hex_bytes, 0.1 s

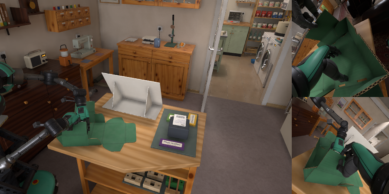R -372 672 843, 9 90 44, 8 -44 89, 0, tips 17 38 102, 19 61 107, 7 44 64, -10 41 57, -21 41 52. L -366 775 949, 10 99 -1, -19 2 98, 83, tips 12 5 123, 22 -92 125, 4 -94 125, -13 -95 122, -27 -94 107. Base. Camera 791, 2 49 87, 100 -3 0

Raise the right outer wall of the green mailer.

7DB7777A67B67FE813F9680E82180380A7E18048007F78138008008008008008008008008008008008002BD800800800800800800800800800800800800800800800800800800
